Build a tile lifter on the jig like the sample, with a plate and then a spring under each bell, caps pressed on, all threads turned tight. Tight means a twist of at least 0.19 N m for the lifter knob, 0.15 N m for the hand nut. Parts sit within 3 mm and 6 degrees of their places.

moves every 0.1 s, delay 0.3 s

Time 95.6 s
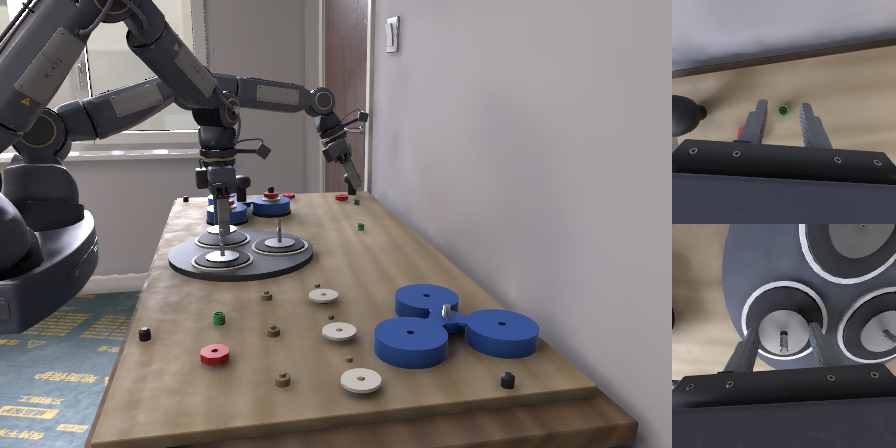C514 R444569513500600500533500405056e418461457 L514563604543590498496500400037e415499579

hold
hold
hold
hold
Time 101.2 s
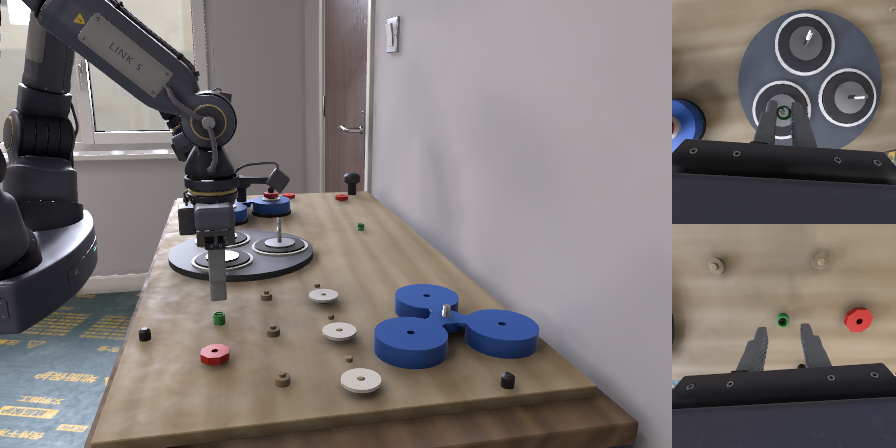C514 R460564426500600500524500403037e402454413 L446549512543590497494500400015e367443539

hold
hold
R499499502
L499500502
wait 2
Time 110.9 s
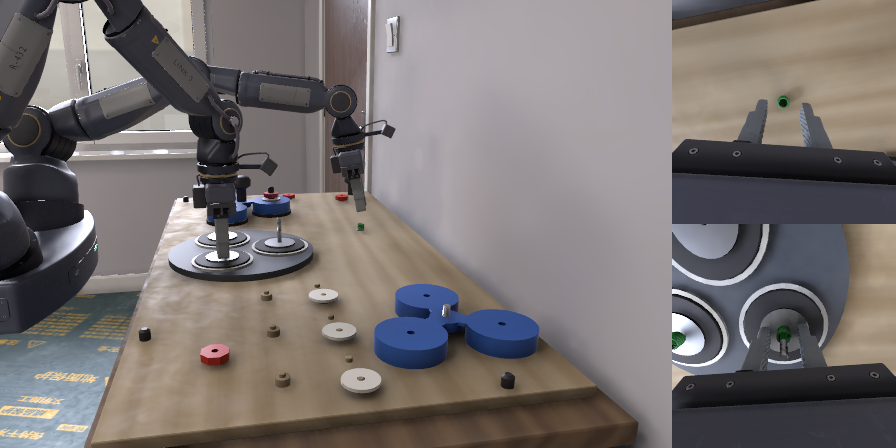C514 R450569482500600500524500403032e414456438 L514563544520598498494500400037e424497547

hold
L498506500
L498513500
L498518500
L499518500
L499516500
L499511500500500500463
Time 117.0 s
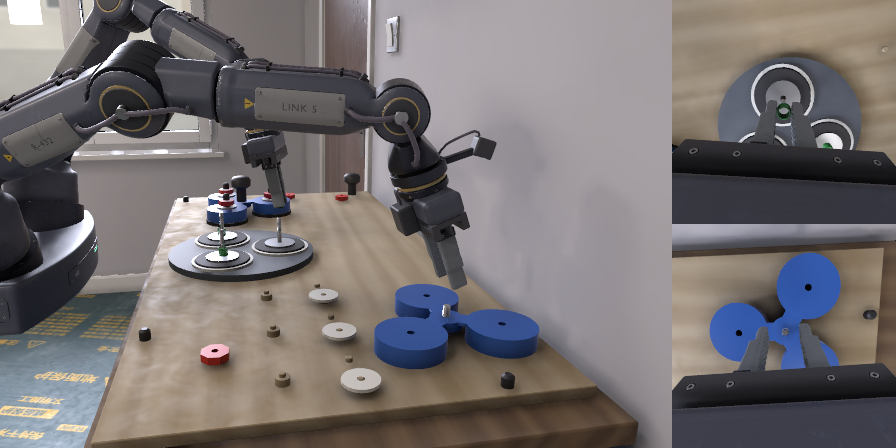C514 R539557420533594508525500403035e441496420 L474553503520598498492500400016e399460533

L499505500
L499505501
L499506501
L499512501
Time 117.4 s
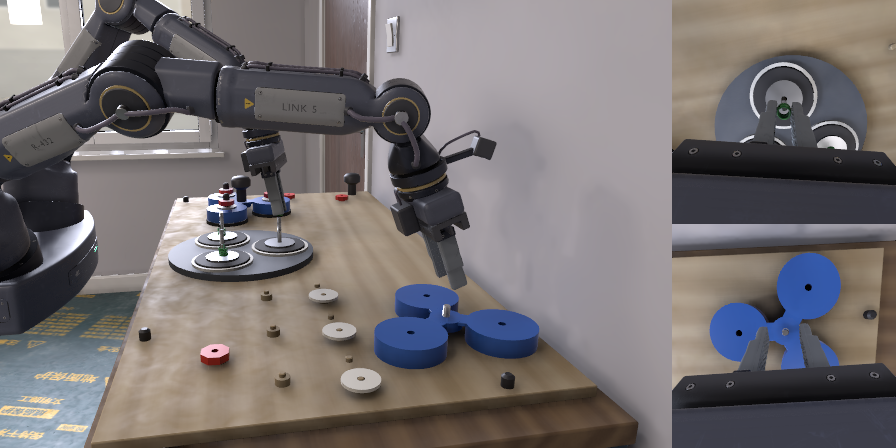C514 R539557420533594508525500403035e441496420 L474556503520598498492500400016e399461532

L499518501
L498521501
L499519500
L499513500
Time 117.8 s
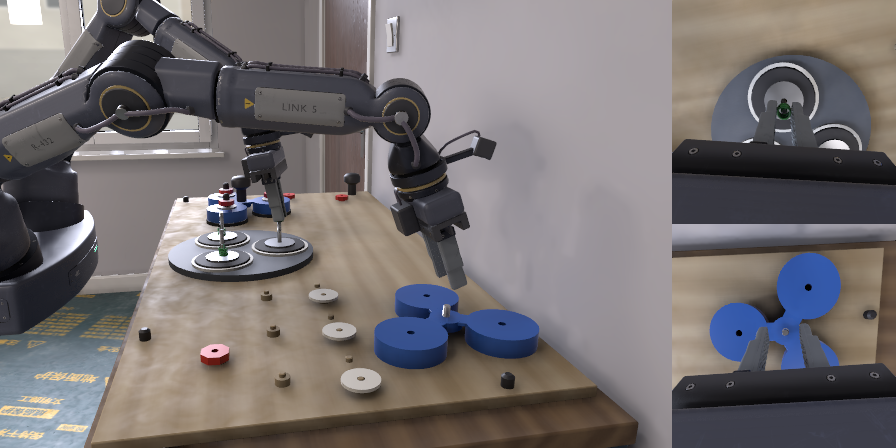C514 R539557420533594508525500403035e441496420 L474562503519598498492500400016e402463532

L499507501500500500516
hold
hold
L498499500
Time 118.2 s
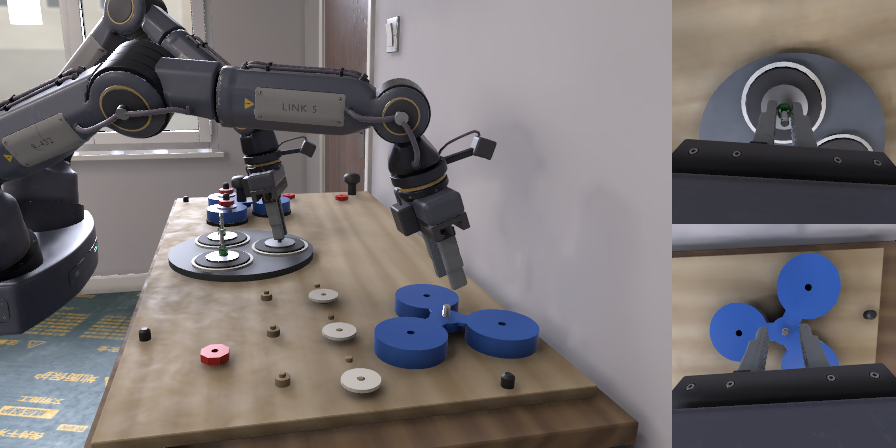C514 R539557420533594508525500403035e441496420 L474568503519598498492500400016e404465530

hold
hold
hold
hold
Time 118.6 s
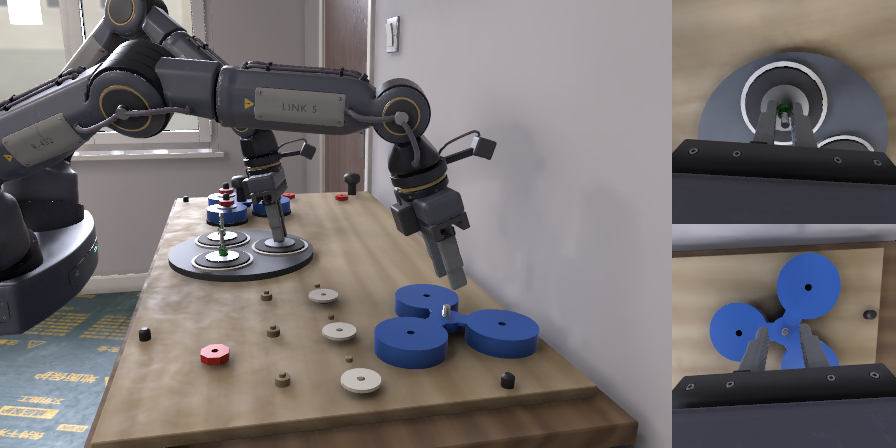C514 R539557420533594508525500403035e441496420 L474568503519598498492500400016e404465530

hold
hold
R498505501
R497513500
R497518500
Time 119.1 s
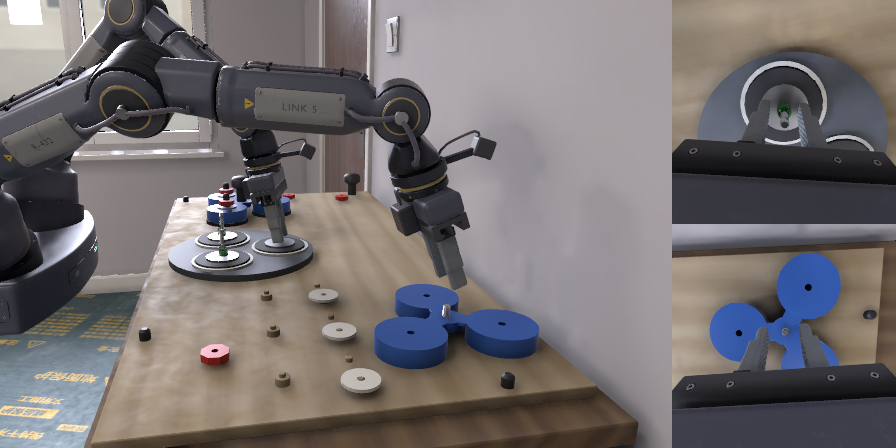C514 R539557420533594508525500403035e441496420 L474568503519598498492500400032e404465530

R498518500
R498516500
R498511500500500500465
R499506501
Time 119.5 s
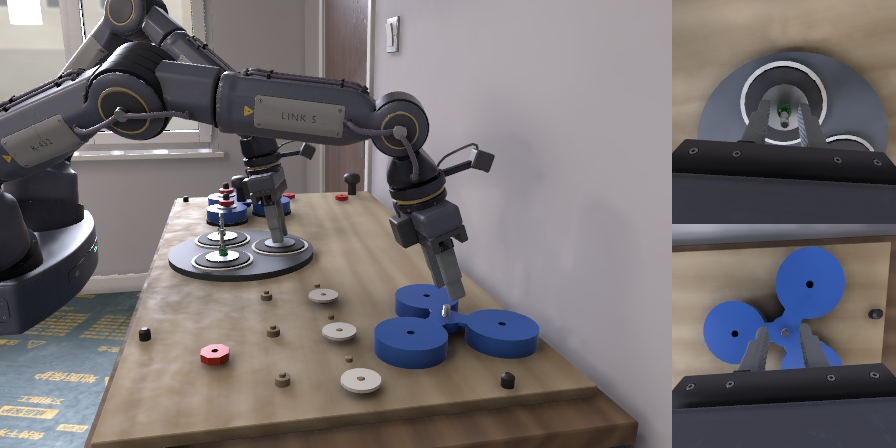C514 R538563420533594508525500403035e441497419 L474568503519598498492500400032e404465530

R499503502
hold
R498499501
hold
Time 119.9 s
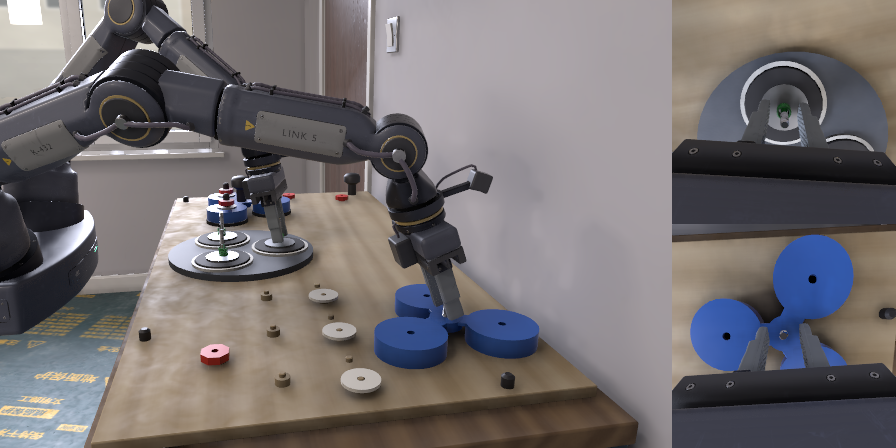C514 R539568420533594508525500403034e441499418 L474568503519598498492500400032e404465530

hold
hold
hold
R496489502 L499489501
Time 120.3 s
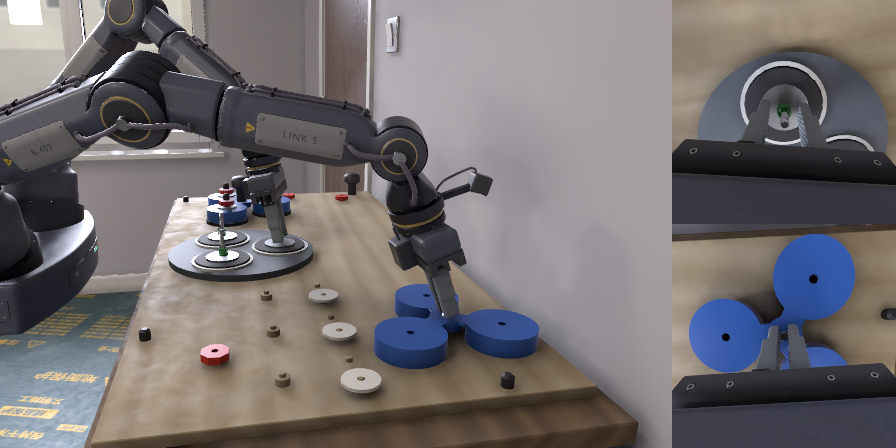C514 R539568420533594508525500403009e441499418 L474568503519598498492500400032e404465530

R493479506500499500500 L499477501
R485471515500498499500 L499465503
R474471525500496500500 L500459508500499499521
R466477532500494500500 L505468524500497499500
R462484536500493500500e477464497 L510482540500495499500
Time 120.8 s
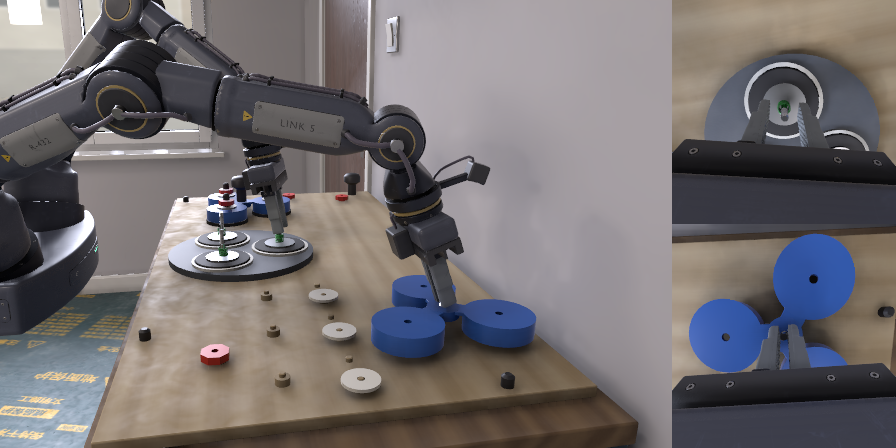C514 R536562423533594509526500403009e438491418 L474560503519598498492500400032e401462532

R462489537500493500500 L513495550500493498500
R461488539500493500500 L513500553500493498500
R460488539500493500500 L512502553500493498500
R461488537500493500500 L512503552500493498500
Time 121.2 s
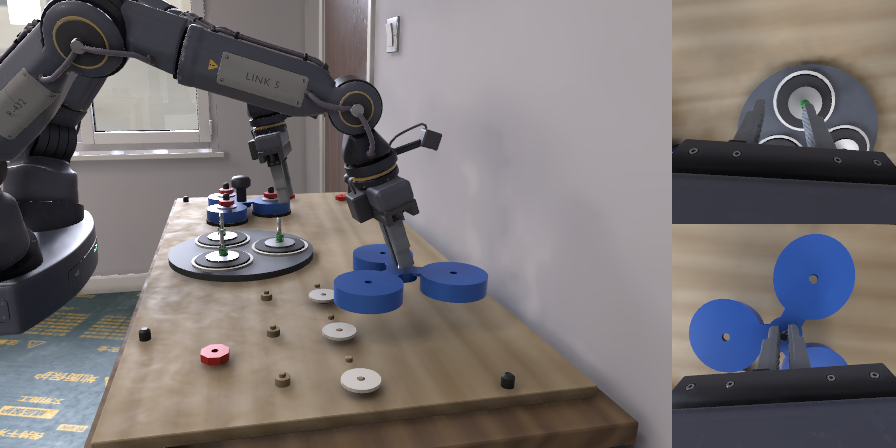C514 R521555437532594512535500406009e428475417 L478551518522598500499500400053e398459540

R461489536500493501500 L513503551500493497500
R461489537500493501500 L513503552500493497500
R462489537500493500500 L512502552501493498500
R461488538501493500500 L512503552501493498500
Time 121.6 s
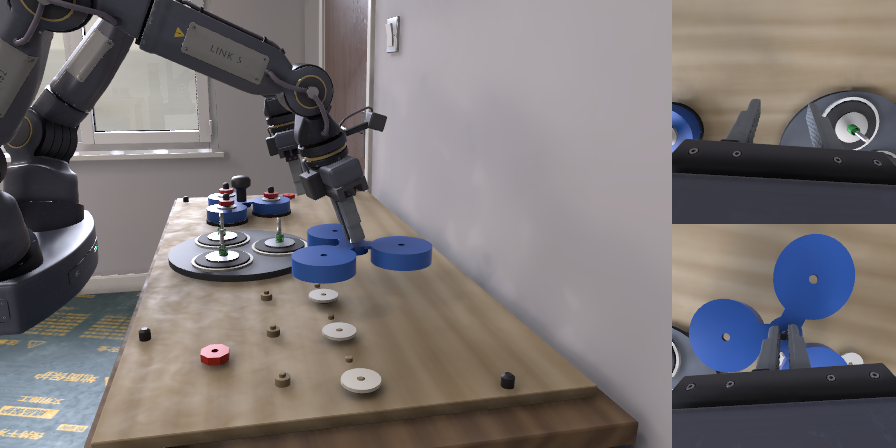C514 R504551453531594515545500410009e418463420 L484552540524597502509500400053e399461549

R461488537501493500500 L512503550500493498500
R461488538500493500500 L513503552500493498500
R461489537500493500500 L512502552501493498500
R462490536500493500500 L512502551501493497500
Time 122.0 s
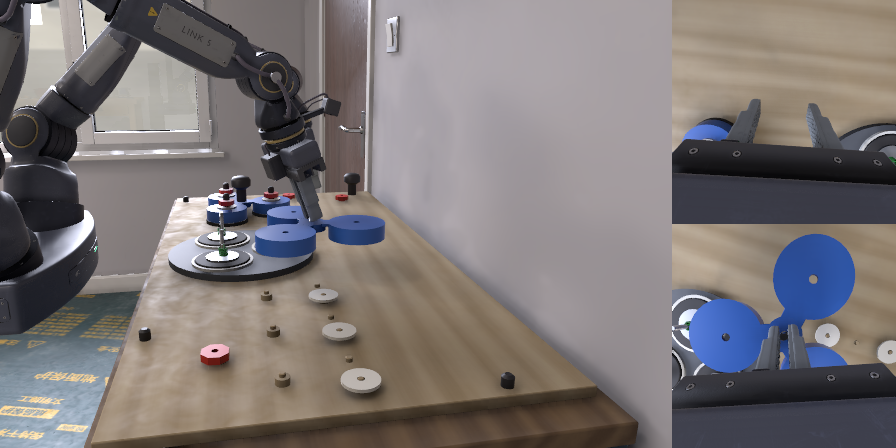C514 R487546470529594519554500416009e410456422 L490554563527596505520500402053e402465557

R461490537500493500500 L513503551501493497500
R461490537500493500500 L513503552501493498500
R463493535500494500500 L512503551501493498500
R466497532500494501500 L512503551501493498500
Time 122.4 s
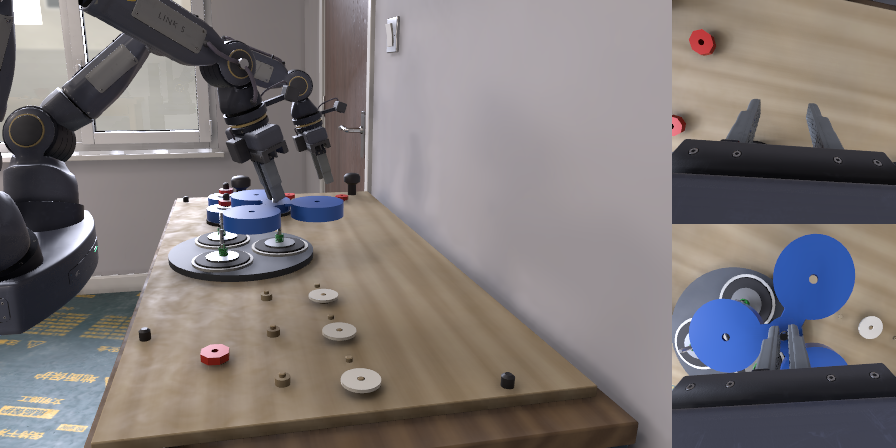C514 R471543486527594521562500422009e403451426 L496555585529595509530500405053e406472565

R476507522 L512505548501493498500
R488515510501498500500 L511508542501494498500
R495512503 L507513530501496498500
L503516516501498499500
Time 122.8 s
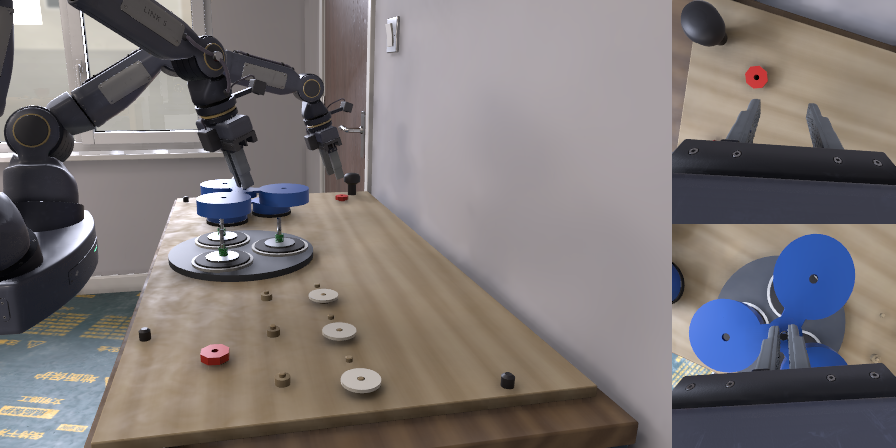C514 R457542499525594523568500427009e401449430 L501557607530595513540500408053e411485573

L500511505
hold
L499499499
R499498499
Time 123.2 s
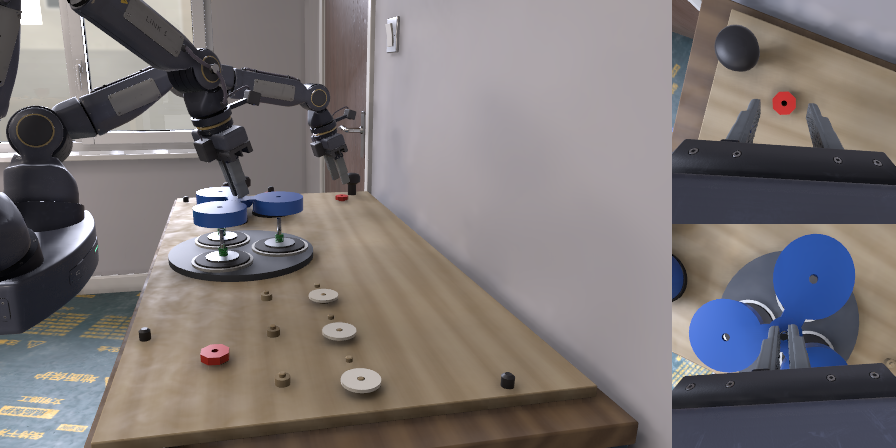C514 R456546500525594524569500427009e402450431 L503563616530594515543500410053e414494576

hold
hold
hold
R499499498 L499498498
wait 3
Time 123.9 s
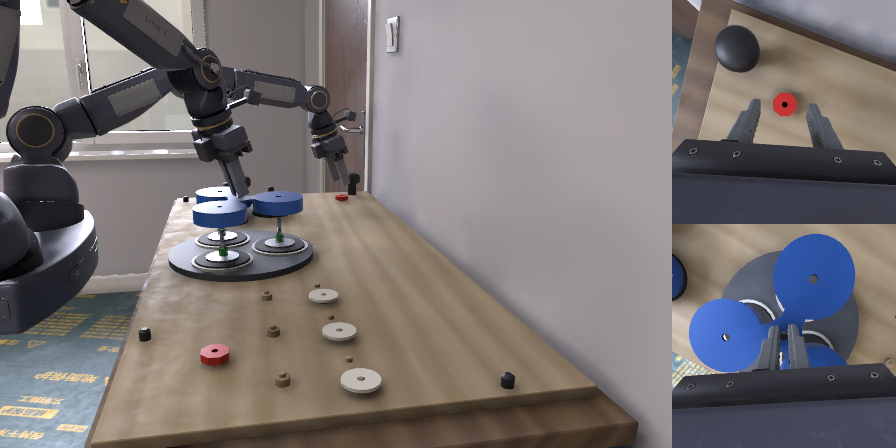C514 R456546500525594524569500427009e402450431 L503563616531594515543500410053e414494576

R500503499
R500508499
R499511499
R499511499
R499511499
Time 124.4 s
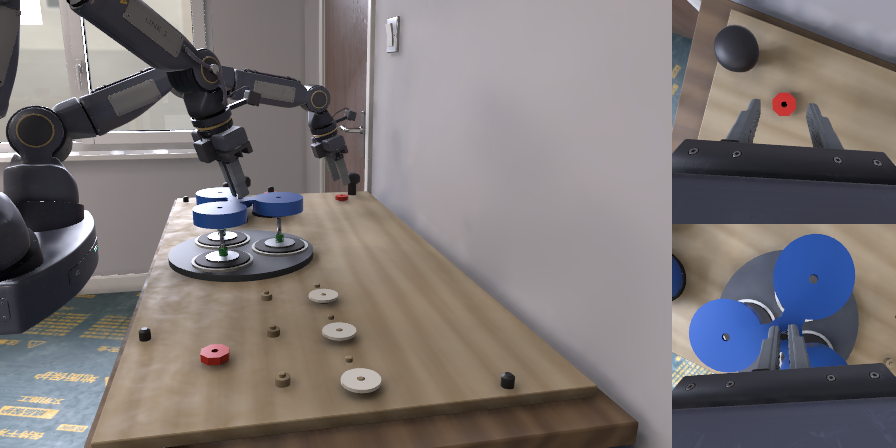C514 R457547500525594524569500427009e404450432 L503563616531594515543500410053e414494576

R499509499
R498506500
R498504500
R499503499
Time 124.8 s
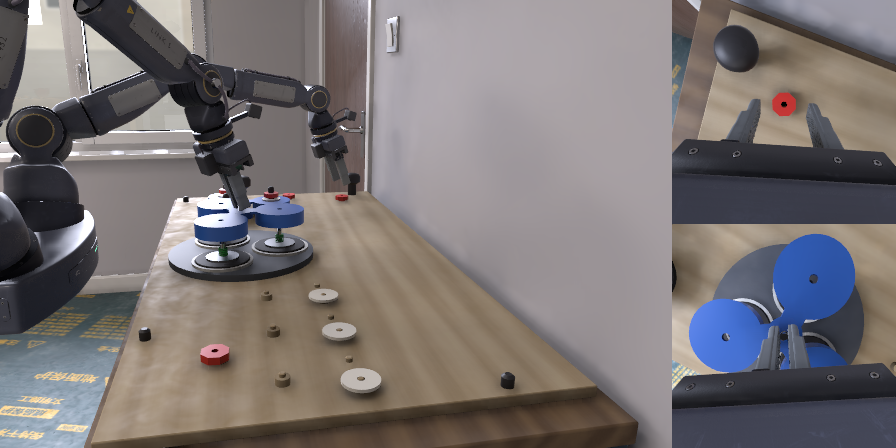C514 R457553499525594524569500427009e406451434 L503563616531594515543500410053e414494576

R499503499
R499502499
hold
hold
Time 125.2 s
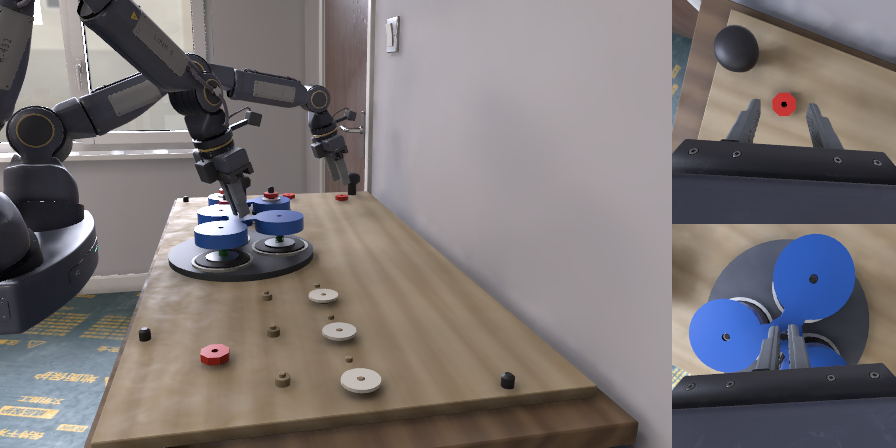C514 R457556499525594524569500427009e407452435 L503563616531594515543500410053e414494576

hold
R499503499
R499509499
R499511500
R498509500
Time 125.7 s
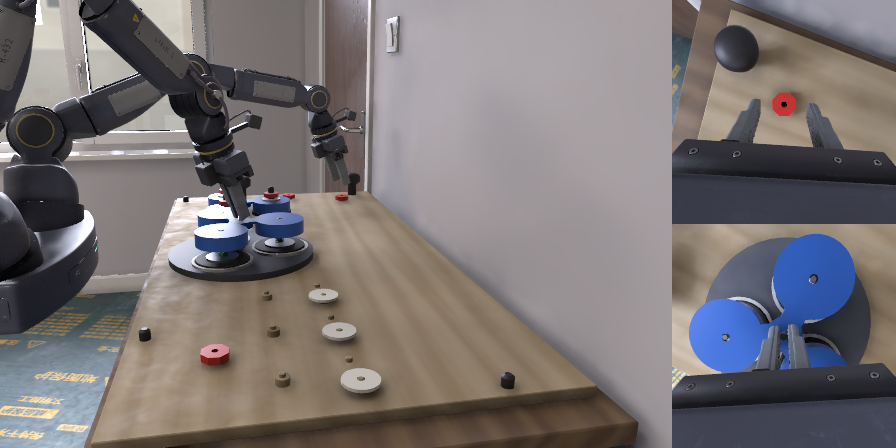C514 R457556500525594524569500427009e407452435 L503563616531594515543500410053e414494576

R498506499
R499504498
hold
hold
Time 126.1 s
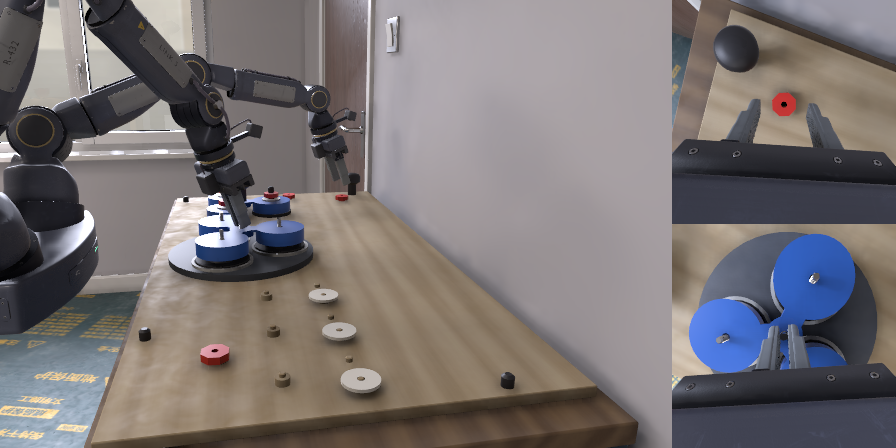C514 R456562500525594524569500427009e410453438 L503563616531594515543500410053e414494576

R499498500
hold
hold
hold
R499500499500500500521
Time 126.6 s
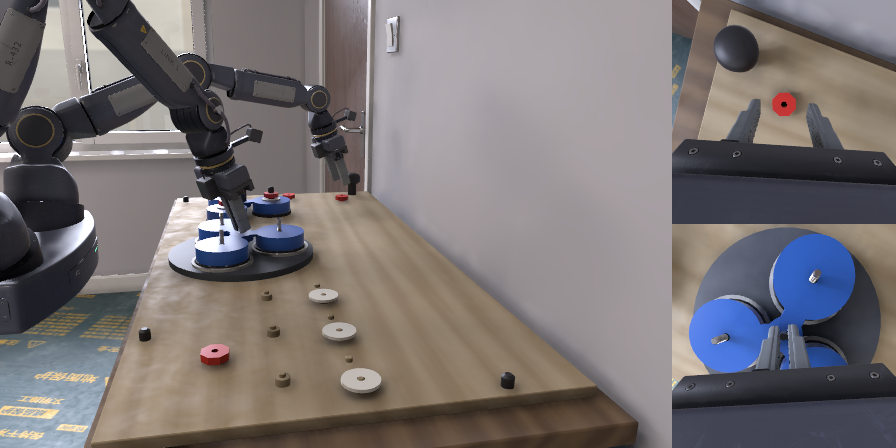C514 R457563500525594524569500427009e410454438 L503563616531594515543500410053e414494576

hold
hold
hold
R499499499
hold
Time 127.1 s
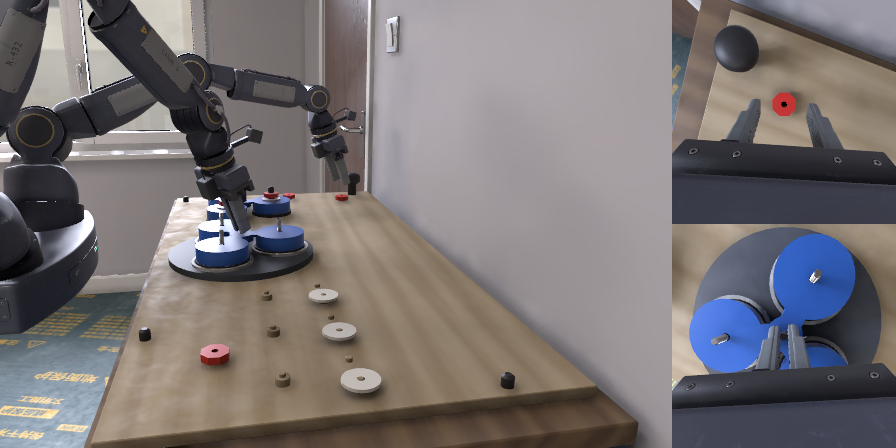C514 R457563500525594524569500427027e410454438 L503563616531594515543500410053e414494576

R499494499
R499484498e496498490
R503477491499501500534e493496484
R509475478498503501500
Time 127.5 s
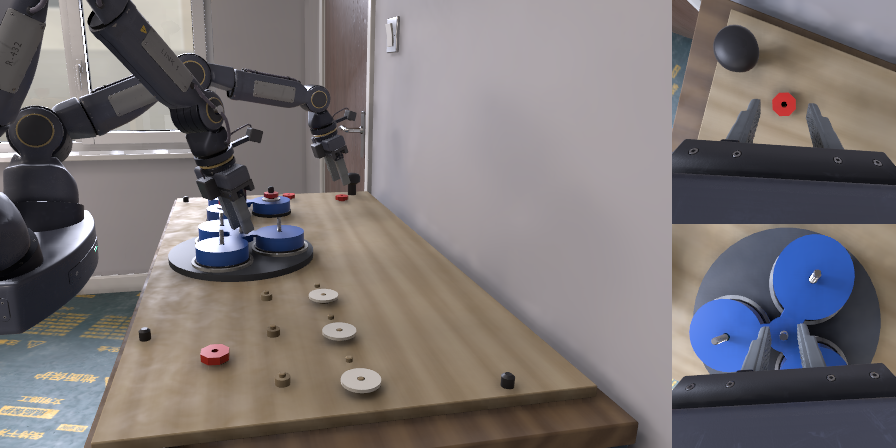C514 R457562499525594524569500427030e410453438 L503563616531594515543500410053e414494576

R514482466498505502500
R519491456498506503500
R521499452498506504500
R522501450497506503500 L499499499
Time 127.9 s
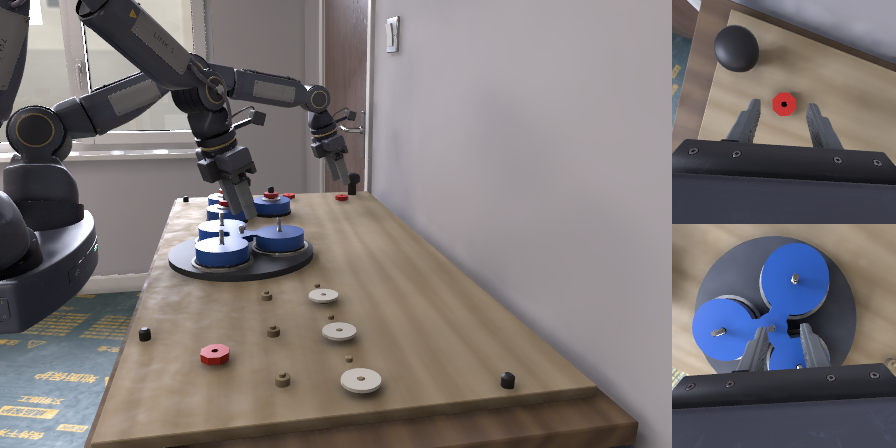C514 R460553491524595521565500424051e405452429 L503563616531594515543500410053e414494576

R521502450497506503500
R521502450497507503500
R521501451497507504500
R521501451497507504500
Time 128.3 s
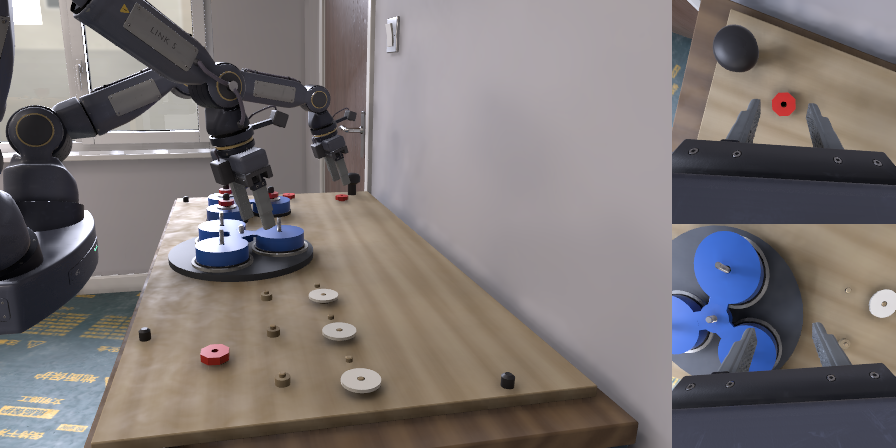C514 R470553470521597515558500419064e405453421 L503563616531594515543500410053e414494576

R521502451498506503500
R521502451498506503500
R521501450498507504500
R521501451498507504500
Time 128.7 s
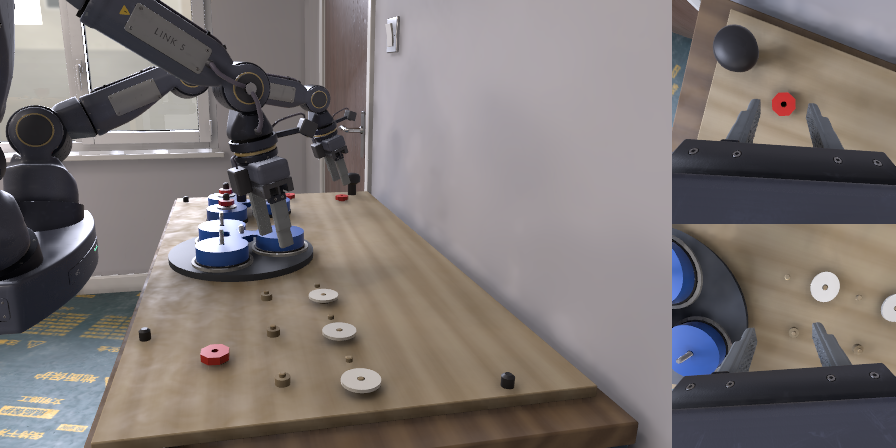C514 R480554449517598510550500414064e407456417 L503563616531594515543500410053e414494576

R521501451498507503500
R521501451498506503500
R521501451498506504500
R521501452498507504500
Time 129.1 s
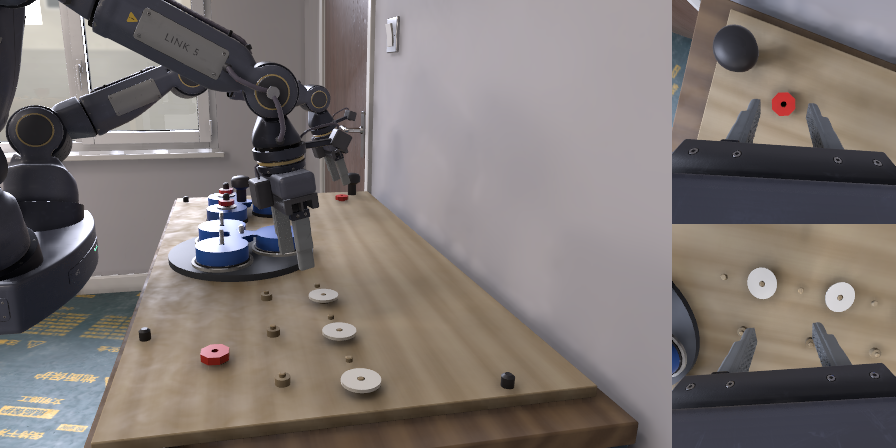C514 R491555425511599505540501408064e413461412 L503563616531594515543500410053e414494576

R521501452498507504500
R521501451498506503500
R520503453498506503500
R519505455498506503500
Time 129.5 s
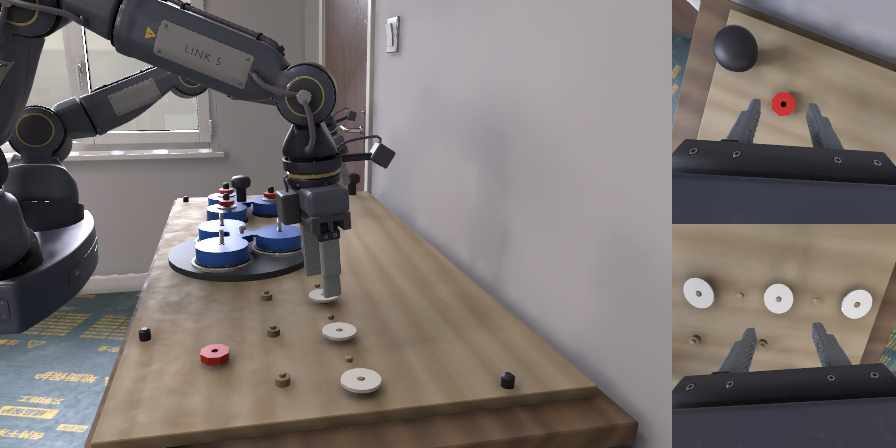C514 R499555406505600503532501405064e421471409 L503563616531594515543500410053e414494576

R515511465499505503500
R509516479
R504515492499501500500
L498499500
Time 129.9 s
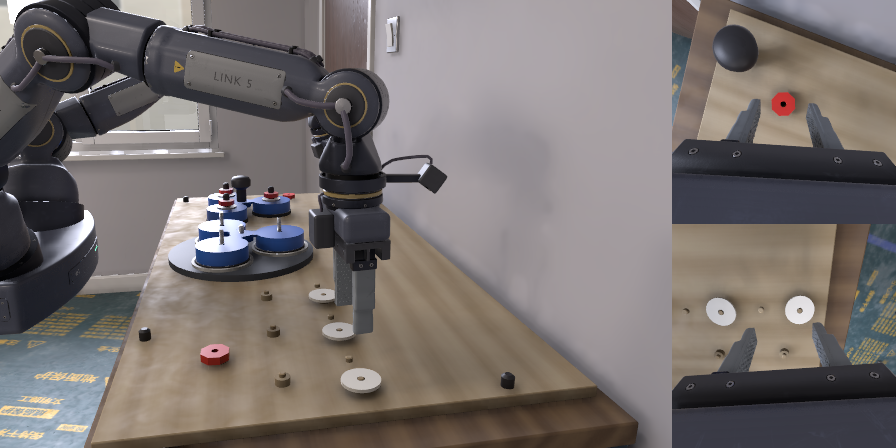C514 R507558388500600501524501403064e431487406 L504563616531594515543500410053e414494576

R499500500
hold
hold
hold
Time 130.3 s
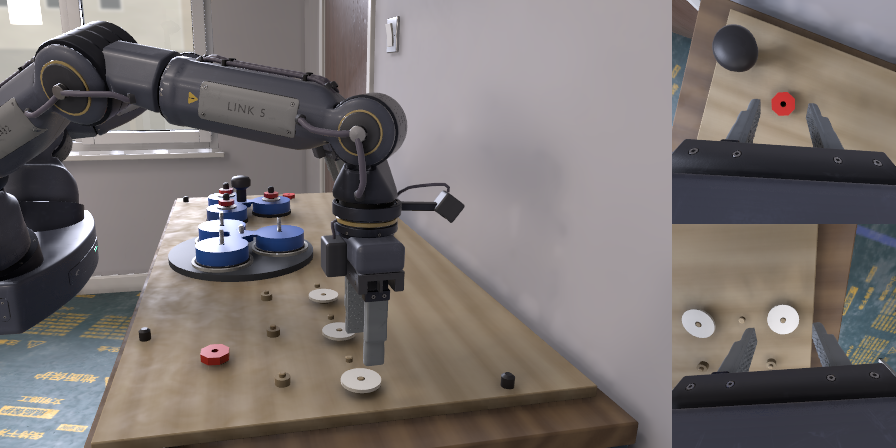C514 R508562385500600500523500403064e433491406 L503563616531594515543500410053e414493576

hold
hold
R499499502
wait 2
R498499500
R498500500
R498505500
